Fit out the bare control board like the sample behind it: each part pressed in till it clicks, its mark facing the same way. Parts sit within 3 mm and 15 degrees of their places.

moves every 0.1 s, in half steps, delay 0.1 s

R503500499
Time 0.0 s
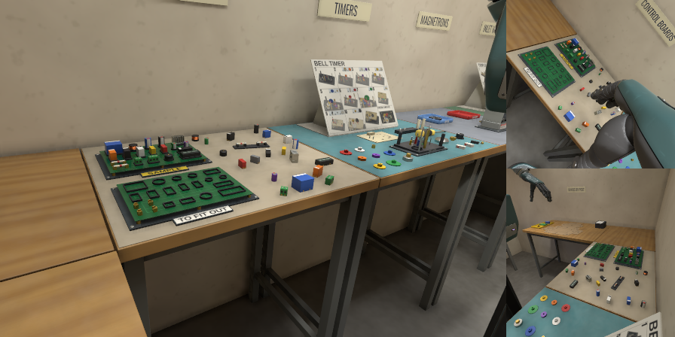C522 R559479375501600500421501561096t515488623i521606624m504606625r487607622l472604602e594422441

Rm500498500
Ri498500500m500481499r500489501l500498501
Ri496500500m500456485r500458494l502476507
Ri495500500m502444462r502436467l506446496
Rm502457456r503448447l507438468
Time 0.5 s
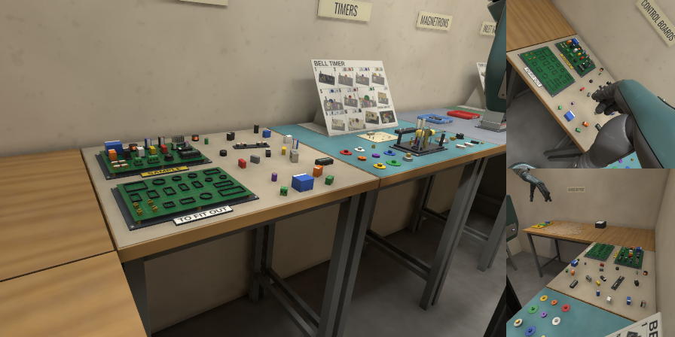C522 R559479375501600500421501561081t515488623i518606624m504563611r488564615l474579609e594422441

Ri498500500m502481468r502476454l504461454
Rm501495486r501496475l502487462
Rm500499494r500500493l500501483
Ri499499500m500500495r500500497l501500495
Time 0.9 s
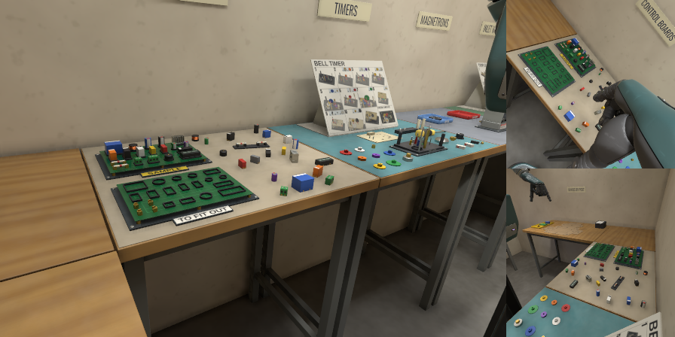C522 R559479375501600500421501561071t515488623i516605624m506543578r490540568l478539562e594422441

R501560503500498500500t500506501i499494501l501500498e520482489
R499654512500496500500t500511501i500489501e531472465
R500690543500488500500t500512501i500486501r500500499l500500499e513490485
R498652578500478500500t500513500i500488500e481522545
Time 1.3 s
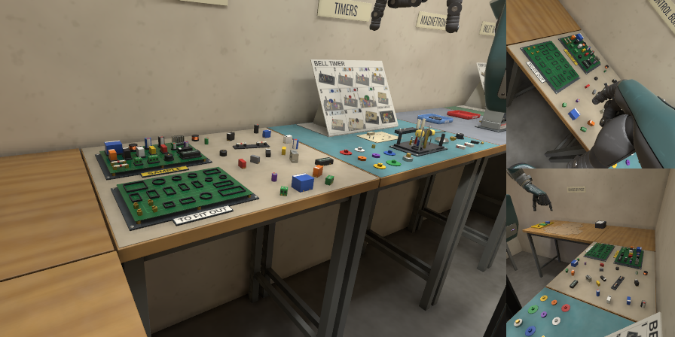C522 R558503378501600501419500558056t515498624i515594625m506544574r490540567l479539560e597419437

R492608608500466500500t500506500i500494500e459558617
R493596621500456500500t500506500i500497500e451598665
R494598622500450500500t500506500i500495500e472614677
R498596617499448502500t500502500i500499500
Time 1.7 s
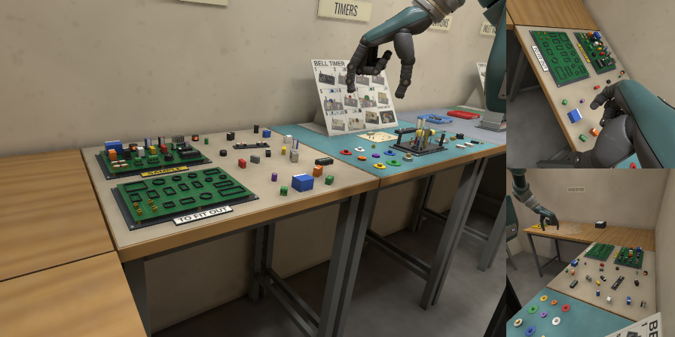C522 R556524401501600500406501533044t515506624i515587625m506544574r490540566l479539560e590436466

R498594613501448503500
R501594612502448501500
R499594615502448501500e590574627
R498594617502446501500e601566608
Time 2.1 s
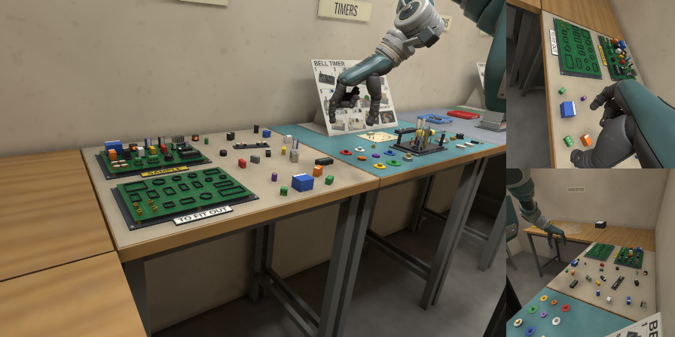C522 R556543425501600500400501497043t515507624i515587625m506544574r490540566l479539560e602452494

R499594615502446501500e602562589
R502594615502448501500e599570575
R502594615500454500500e588570560
R502594610500460500500e559554538
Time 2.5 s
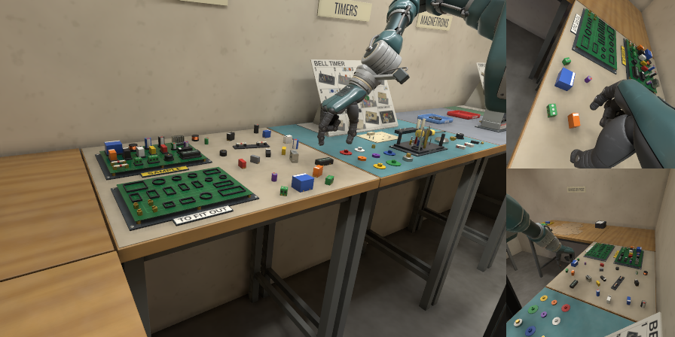C522 R556562449501600500407501462043t515507624i515587625m506544574r490540566l479539560e622466509

R499580587501472503500e526534518
R500556553501482503500e504520505
R499528523
R501510506
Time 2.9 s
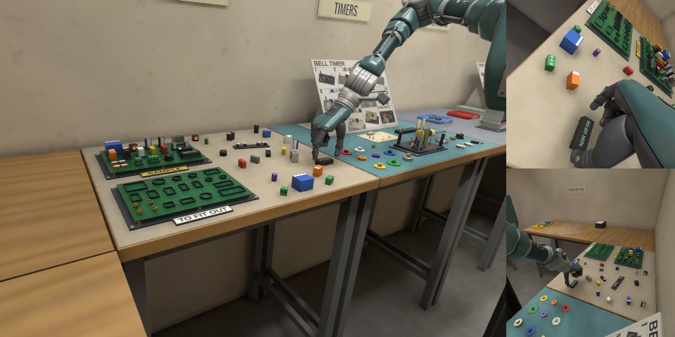C522 R556575462500600500414500449043t515507624i515587625m506544574r490540566l479539560e624471512

hold
hold
R499498497
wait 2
R499498494
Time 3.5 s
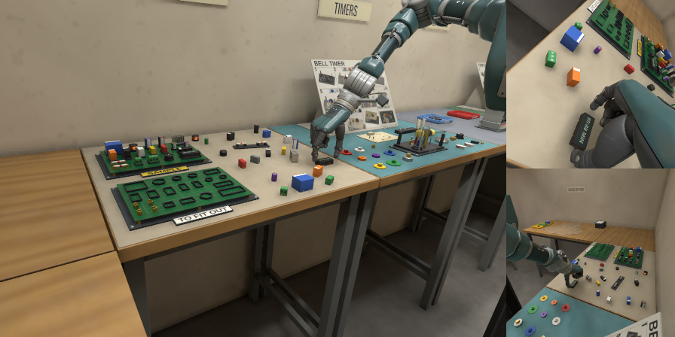C522 R556575462500600500414500449043t515507624i515587625m506544574r490540566l479539560e625471512

hold
hold
hold
R501510498t500503500i500496500
R502518501t500505500i500494500
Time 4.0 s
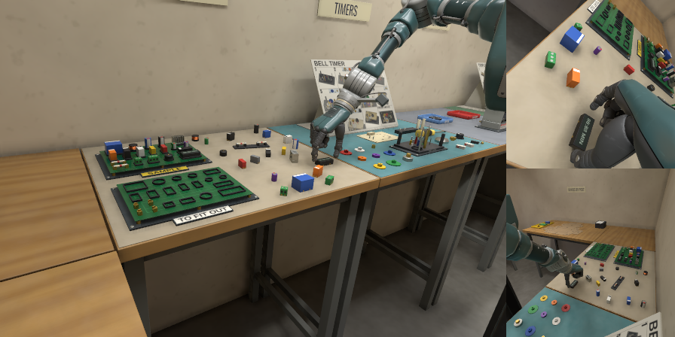C522 R556575462500600500414500449043t515507624i515587625m506544574r490540566l479539560e624472512

R502516501
Rt500504500i500495500
Rt500504500i500495500
Ri500495500
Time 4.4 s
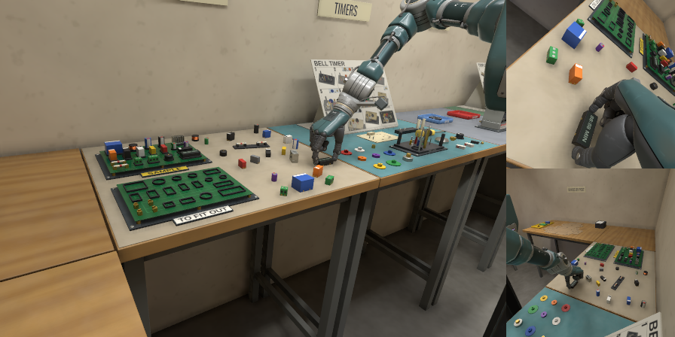C522 R556578462500600500414500449035t515512624i515580625m506544574r490540566l479539560e625474512

Rt500504500i500495500
Rt500502500i500498500
Rt500508499i501493499m500500498r500501498l500500498
Rt501513498i502487498m500500497r500500497l501500497
Rt501514498i502486498m500500497r500500497
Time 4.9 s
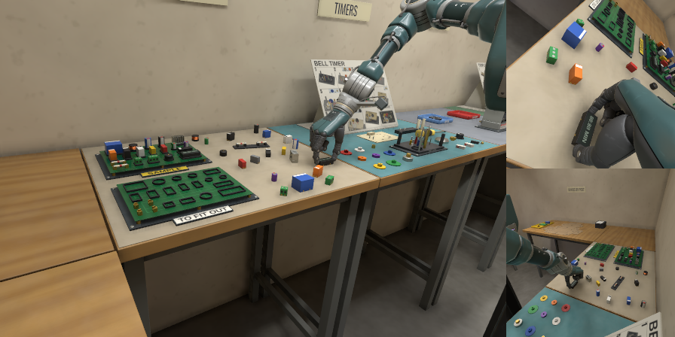C522 R556578462500600500414500449031t515514624i515577625m506544573r490540564l478539558e625474512

Rt501515498i501485497m500500497r500500497l501501497
Rm500500497r500500497
Rm500500497r500500497l501501498
Ri501485498m500500497r500500497l500500498
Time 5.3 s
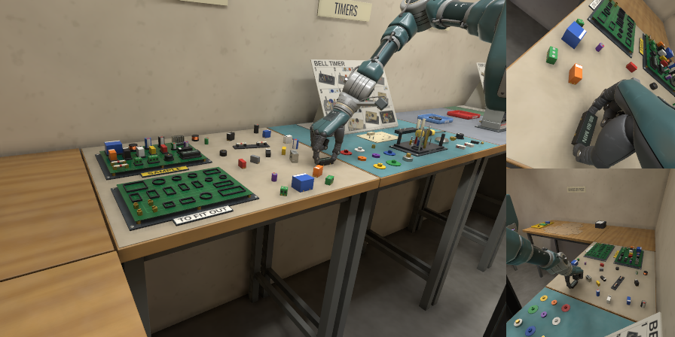C522 R556578462500600500414500449030t515514624i515576625m506544569r490540561l479540555e625474512

R492486490
R476464474t501515498m500500497r500501497l500500498
R448448448
R419450420m500500497l500501498
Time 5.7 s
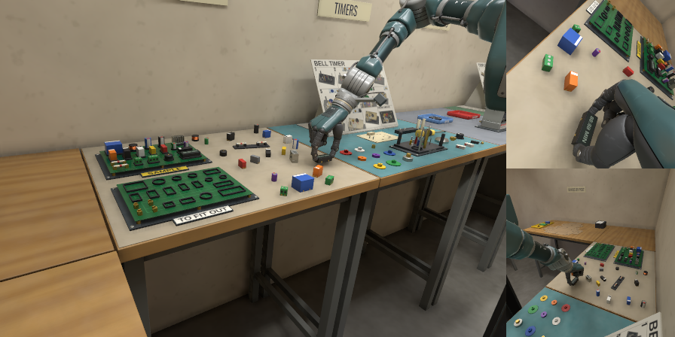C522 R551572458500600500414500450030t515514624i515576625m506544566r490541558l479540553e620470510

R398464404
R390484396m500501498r500501499
R391496394
R391500394501498503500e402540431
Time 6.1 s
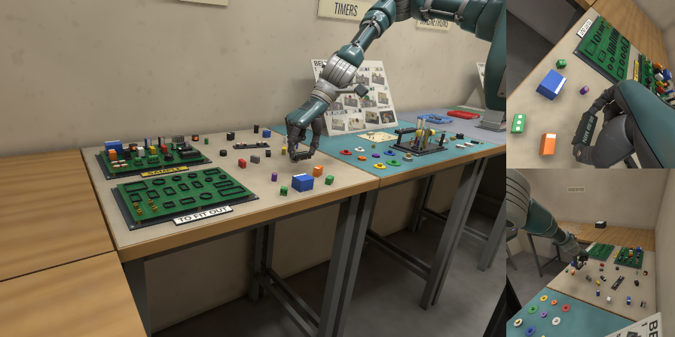C522 R530567438501600500414501449031t515514624i515576625m506545563r490542557l478541552e597469497

R391500397r499501499l500501499e418572439
R390500399e430596443
R392500400e426584423
R392502400
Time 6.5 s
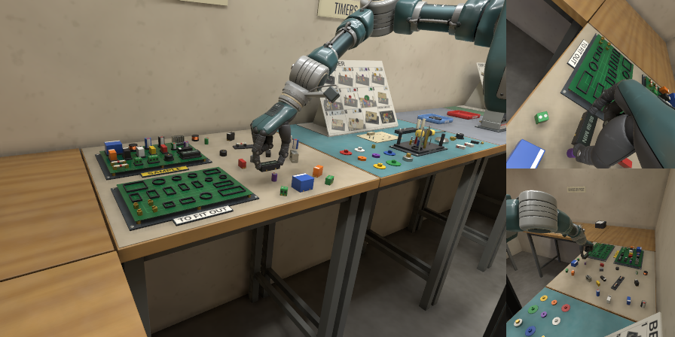C522 R508567417501600500414501448031t515514624i515576625m506545563r490542556l478542551e581484483

R405510411e448588416
R432522437e469604435
R464528471502500501500e488584460
R486514493
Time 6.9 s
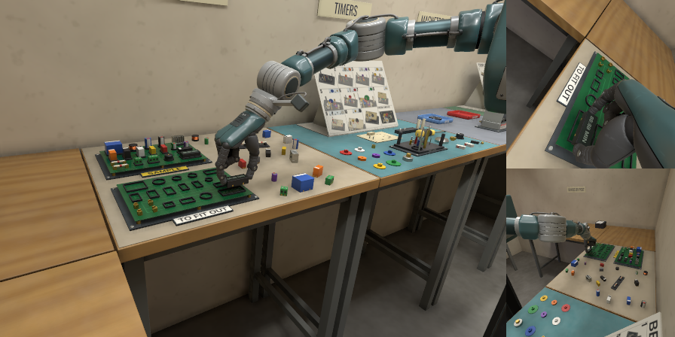C522 R493570403501600500415501448031t515514624i515576625m506545563r490542556l478542551e573500469

hold
hold
hold
hold
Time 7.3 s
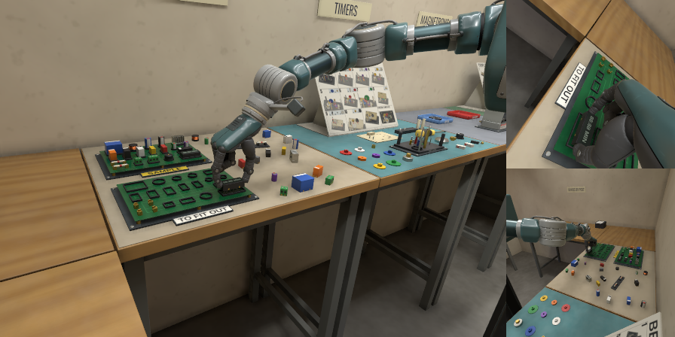C522 R493571403500600501415500448031t515514624i515576625m506545563r490542556l478542551e573501469

hold
R502500501
R503500502
hold
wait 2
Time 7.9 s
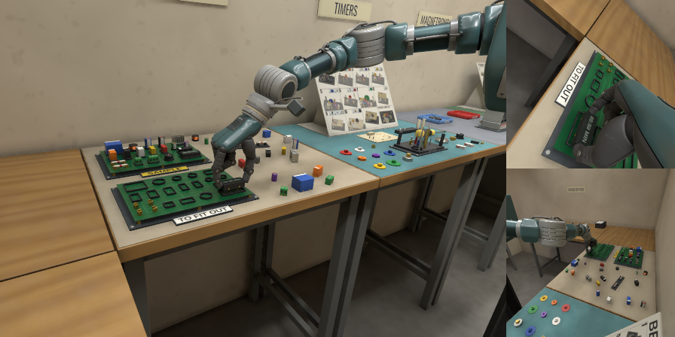C522 R493571403500600501415500448031t515514624i515576625m506545563r490542556l478542551e574501469

R502500497499498502500t500515498r500501500
R502502494499496502500e504520501
R502504494499496502500e506524502
R502504497e504528498
R501506498e506524499
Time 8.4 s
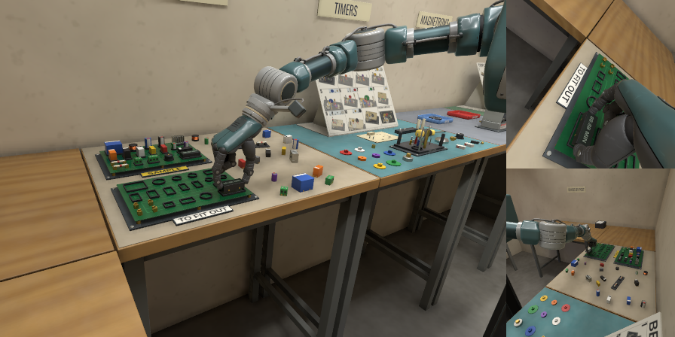C522 R493572403499600500416499446031t515514624i515576625m506545563r490543556l478542551e574505469

R501508498e505524496
R503512499e503526495
R503508499e504520498
R503506499e503512499
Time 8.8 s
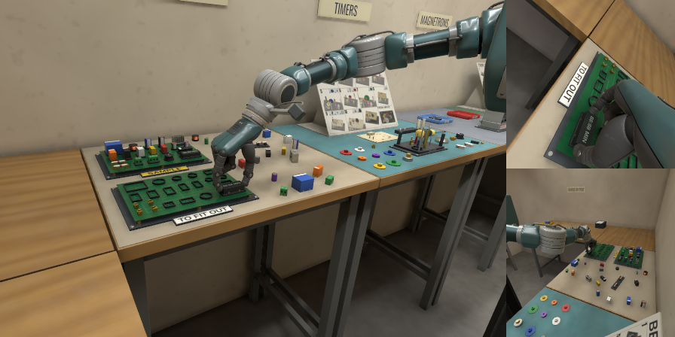C522 R493574402499600500416499446031t515514624i515576625m506545563r490543556l478542551e576509469

Re501506498
hold
hold
hold
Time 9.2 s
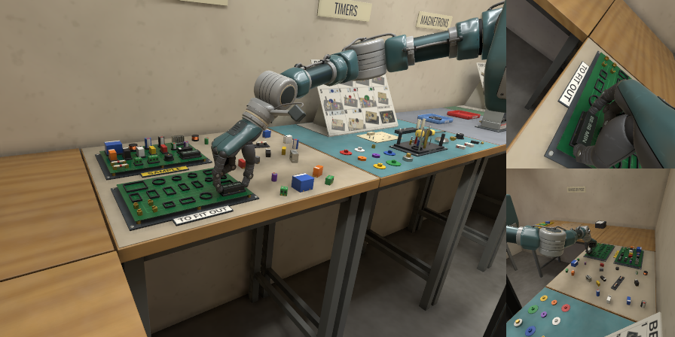C522 R493574402499600500416499446031t515514624i515576625m506545563r490543556l478542551e576510469

Rt500508499i501492499
R503500499t500499500i500499500e503512499
Ri500501500e503512499
Rt500498500i500502500
R501494498t500498500i500502500
R501486498t500497500i500502500e501506498
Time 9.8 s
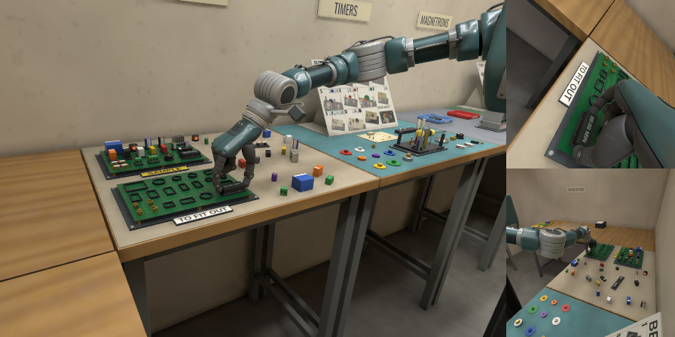C522 R493574403499600500416499446034t515512624i514578625m506545563r490543556l478542551e576511469

R501480498498500499500t500497500i500503500e500502500
R503482499499500497500t500499500i500504500m500499505r500498503l501498504
Rm500498507r500499503l500499503
Rt500501500m500498508r500498507l501498506
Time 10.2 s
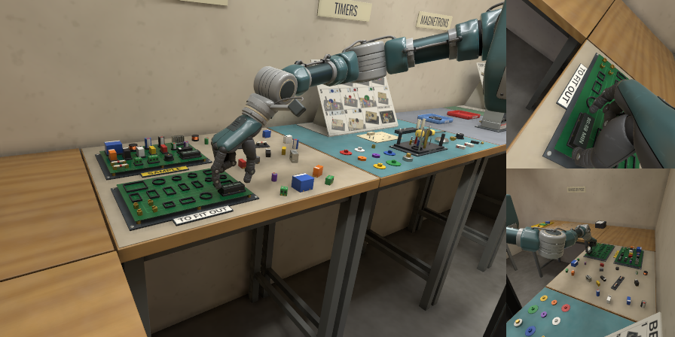C522 R493570403500600499416500446038t515510624i514582625m506544565r490542558l478541552e576510469

Rm500500506r500500504l500500504
Rm500501504r500499503l500500502
Rr500500502l500500502
Rt500506500i500494500m500500502r500499504l501499503
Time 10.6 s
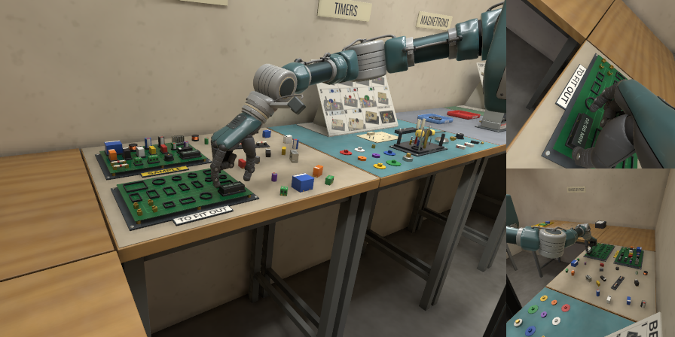C522 R493570402500600500416500446037t515511624i514583625m506543573r490541563l478540557e576510469

R501502498t500512500i500489500m500500501
Rt501504500i501496500r500499502
Rt501510499i502490499m500500498r500500498l500500499
Rt500501500i500496500m500501500r501500500l501500500
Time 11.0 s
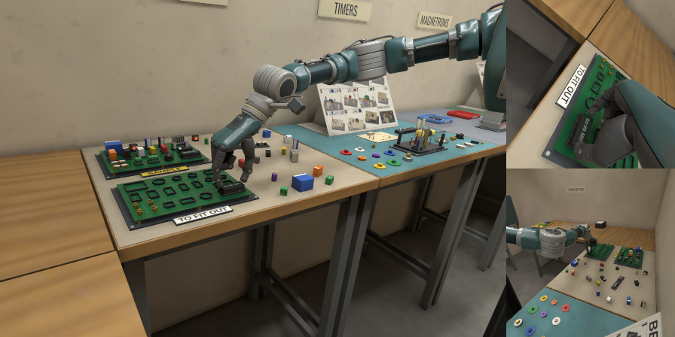C522 R493571402500600500416500446026t515518624i515576625m506543574r490540566l479539560e576511469

R503500499t500502500r500500501l501500500
R503502499t500501500i500498500m500500501r500500501l500500501
R503506499t500511498i501489497m500500498r499500498l500501498
R502512501t499500500i500498500m500500501r499500500l499500500
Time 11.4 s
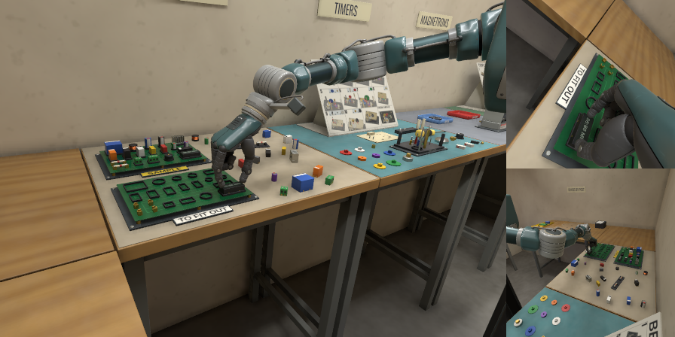C522 R493571402500600499416500446021t515521624i515571625m506544574r490540566l479539560e576511469

R503518502t500506499i500493499m500500499r500500499l500500499e508522498
R504526505m500500499r500500499l500500499e509530497
R505530506m500500497r500500497l501501498e511536495
R505534506t501508499i501491498m500500497l501501498e509528497
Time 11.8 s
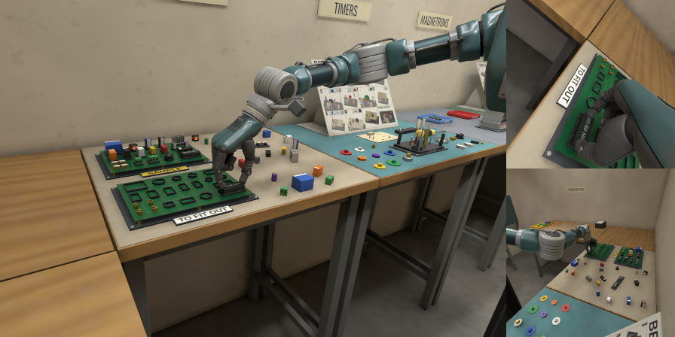C522 R493571402499600499416498446021t515521624i515571625m506544572r490540564l478539558e577514469

Rt501509499i501490498m500500497r500500497l501501498e507522497
Rt501510499i502488498m500500497l500500498
Rt501511499i502487498m500500497r500501498l500500498
Rt501512498i502486497r500501498l500500498
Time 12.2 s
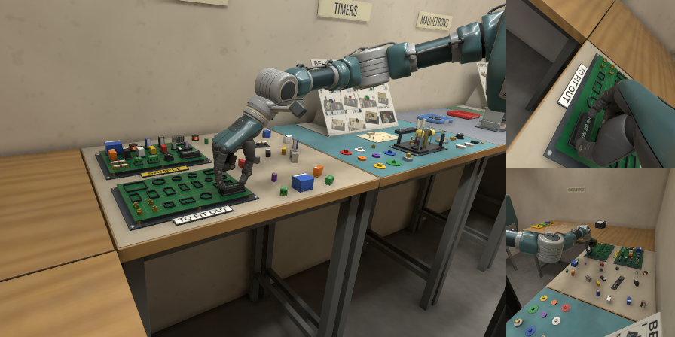C522 R493572402499600499416498446021t515522624i515572625m506544568r490540561l479540555e577515469

R504530505i502485497
R503514502501500498500t500507499i501490498m500500501r500500501l501500500
R503496499500500500500t500499500i500499500m500500505r500499504l501499503
R504480498t500493501i500506500m500500506l500499504
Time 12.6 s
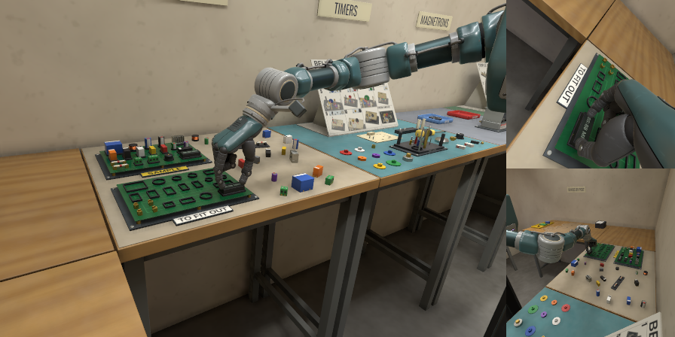C522 R493572403499600499416498446020t515522624i515572625m506544568r490541560l479540554e578515469

R504464498t500492500i500507500m500500506r500500504l500500503
R505438496m500500502r500500502l500500502
R502422497t500497500m500500501r500500502l500500502
R501428498
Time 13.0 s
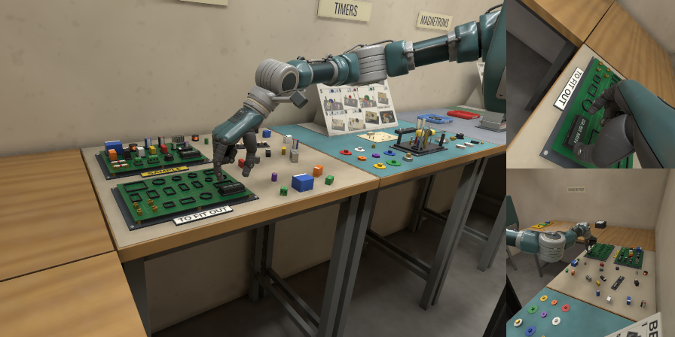C522 R493563403499600499416498446031t515515624i515578625m506544574r490540565l478539558e577511471

R501452498m500500501
R501478498
R501492498l501500500
hold
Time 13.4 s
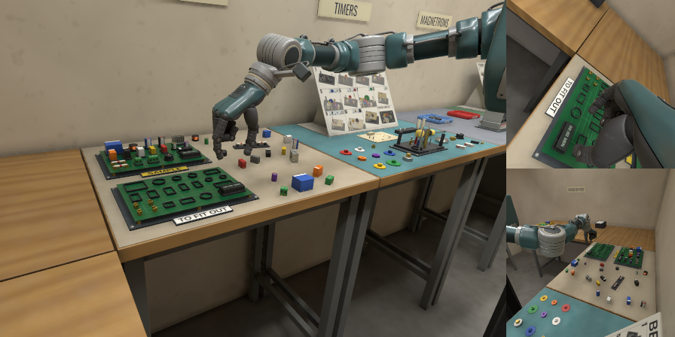C522 R493555403499600499416498446032t515514624i515579625m506544574r490540566l478539559e576507472

hold
B501501503
B502503513
B504507528
B507511544
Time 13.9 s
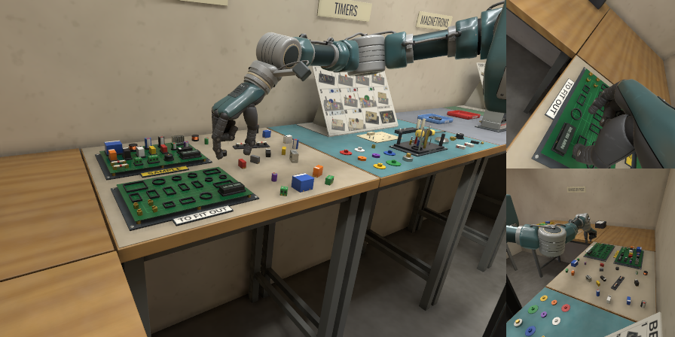C522 R493554400499600499417498444032t515514624i515579625m506544574r490540566l479539559e573507469

B509515557
B511517567
B511519574
B512519578
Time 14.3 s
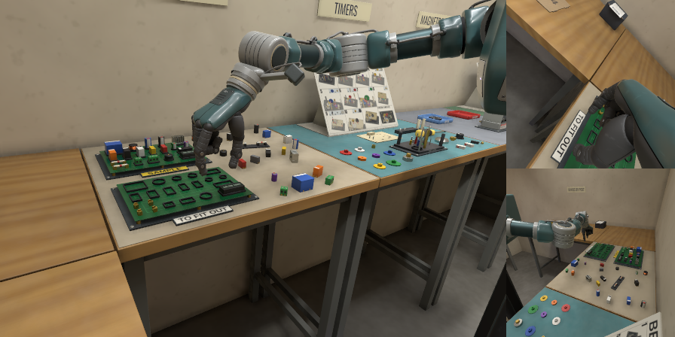C522 R486555373499600498427498431032t515514624i515579625m506544574r490540566l479539559e552508454

B511520579
B511519576
B510518570
B509515561
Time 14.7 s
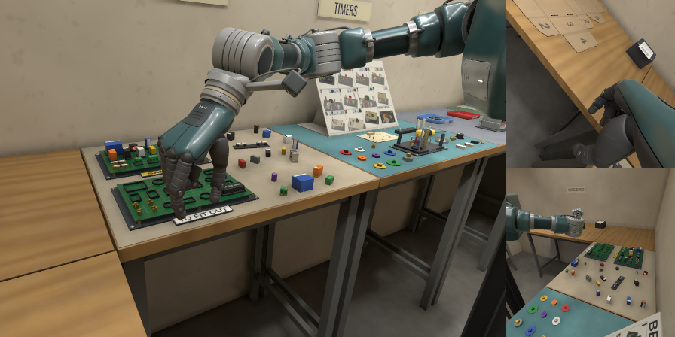C522 R485555337500600498444498417032t515514624i515579625m506544574r490540566l479539559e532507431

B508512550
B506509536
B503505520
hold
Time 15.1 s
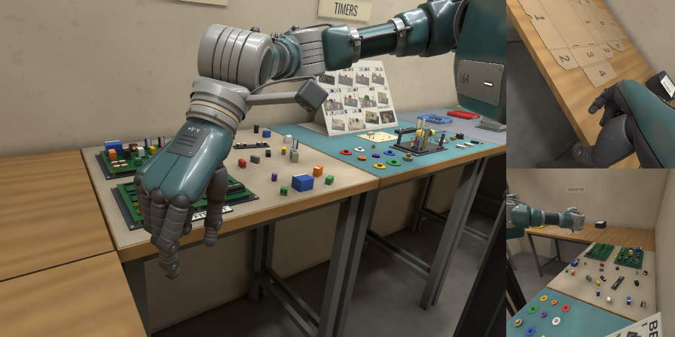C522 R488555316500600499456499410032t515514624i515579625m506544574r490540566l479539559e524507417

hold
hold
hold
hold
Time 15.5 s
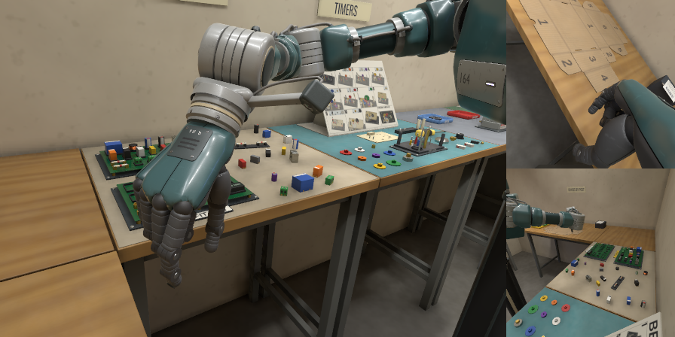C522 R488554316500600498456498410032t515514624i515579625m506544574r490540566l479539559e524507418

hold
hold
hold
R512500518500498500500t500502500i500498500
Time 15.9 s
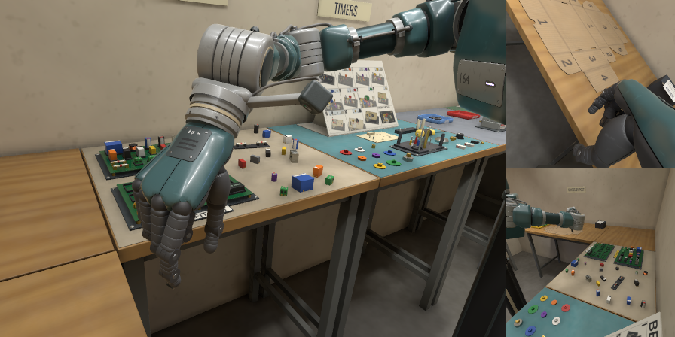C522 R488555316500600498456498410032t515514624i515579625m506544574r490540566l479539559e524507418

R525500539500492500500t500508500i500492500
R545500576500482500500t500501500i500498500
R562498608500470500500t500507499i500494499m500500499r500500499l500500499
R573498627500458500500t500501500i500498500m500500499r500500501l500499500e525504633
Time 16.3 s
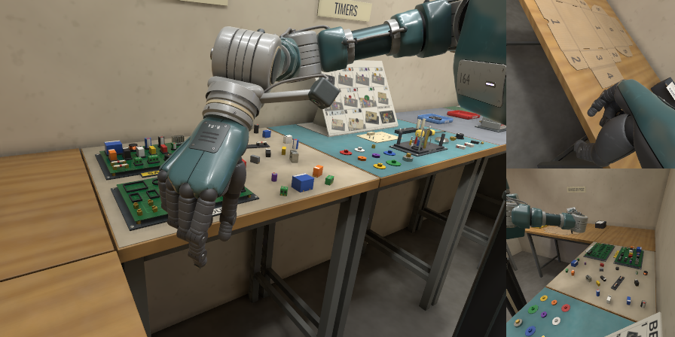C522 R496555329499600498466498406025t515519624i515574625m506544574r490540566l479539559e525509433

R577500632503450499500t500504500i500496500m499500500r500500501
R576500629503446499500t500503500i500497500m500500501r500500501l500500501
R578500628503444499500t500504500i500496500
R576500627501444498500t500501500i500499500
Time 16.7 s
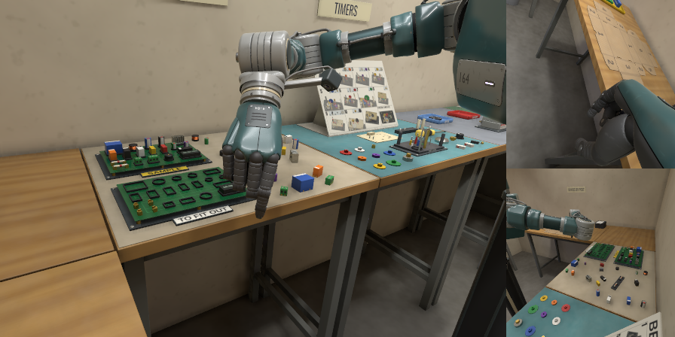C522 R511555356499600499501499400018t515523624i516570625m506543574r490540566l479539560e534510458

R578500628502444497500t500507499i500493499m500500499r500500498l500500499
R576502627504444498500t500501500i500499500m500500499r500500499l501500500
R576502627503442499500t500504499i500496499e568488585
R576500627501442498500t500511497i501489497m500500498r500501498l500500498
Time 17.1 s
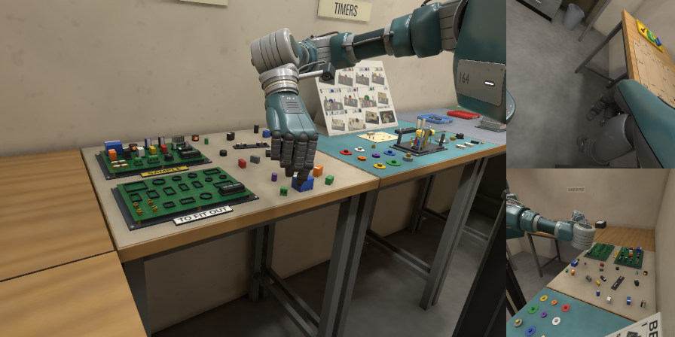C522 R525555382499600499539499408013t515527624i516567625m506543574r490540565l479539559e547509477

R576504629502444497500t500502500i500498500m500500501r500500501l499500500
R576522629504444498500t501507499i501493499m500500499r500500499l500500499
R575546628503446499500t500493502i499508502m500500502r500500502l500500501
R574570626503452499500r500500501l501500501e591494555
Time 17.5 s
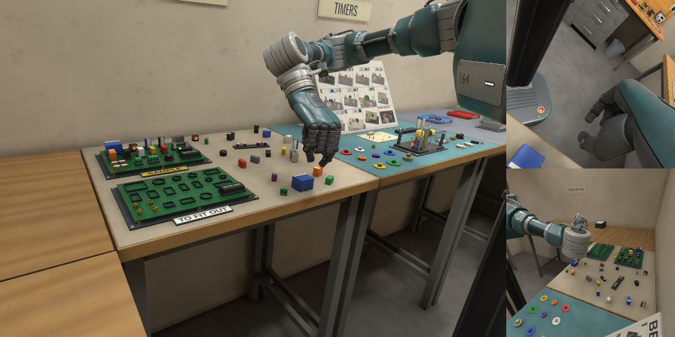C522 R540559408499600499570500429004t516533623i516561624m506543573r490540565l478539559e564508491

R572584622503460499500
R557572594501472498500
R539550560501484498500
R516524526
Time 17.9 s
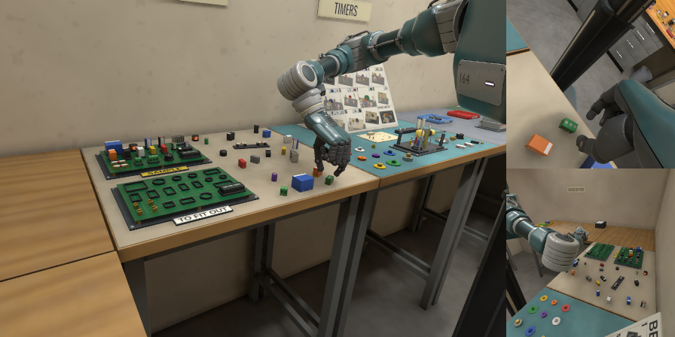C522 R551573428500600499583500445014t515526624i515567625m506543575r490540566l479539560e579507498

hold
R501500498
hold
hold
hold
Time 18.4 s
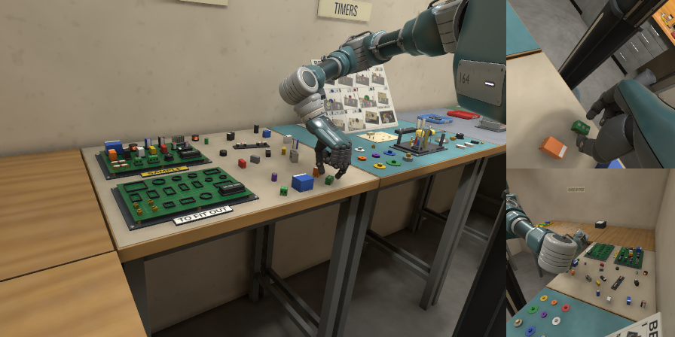C522 R552574429500600500584500445014t515526624i515567625m506543575r490540566l479539560e580507499

hold
R501498496
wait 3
R504512498t500505500i500496500
R506522499498500499500
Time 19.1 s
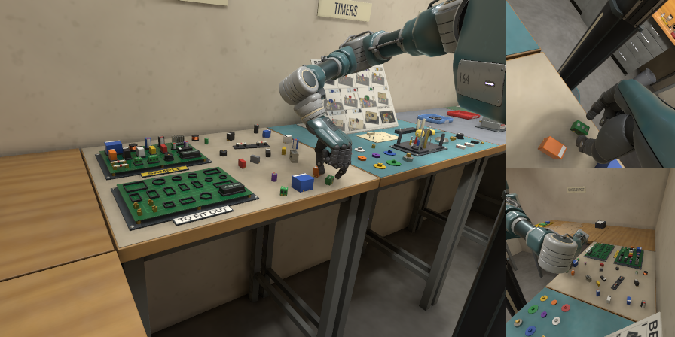C522 R552574428500600500584500445014t515526624i515567625m506543575r490540566l479539560e580507499

R506518499t500505500i500496500
Rt499504500i500496500
Rt499504500i500496500
Ri500496500
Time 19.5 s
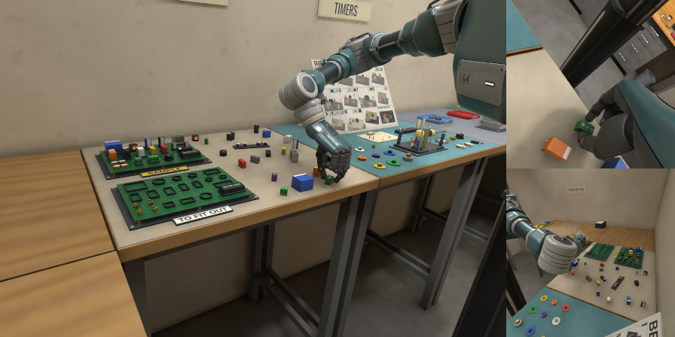C522 R552577429500600499584499445006t515532624i515562625m506543575r490540566l479539560e580508498

R501500498t500504500i500495500
Rt500501500i500499500
Rt501506498i501494498m500500499r500500499l500500499
Rt502511496i502489496m500500497r500500497l500500497
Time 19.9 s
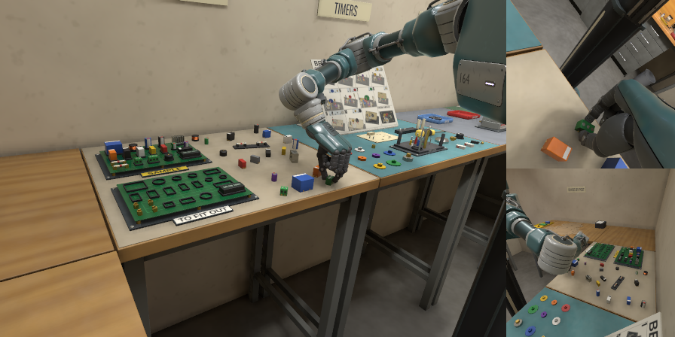C522 R552577429500600499584499445003t515534625i515560626m506543575r490540566l479539560e580508498

Rt502514495i503487495l501500497
Ri502488495m500500497r500500497
Ri502487495m500500497r500500497l501501497
R493488493t501513496m500500497
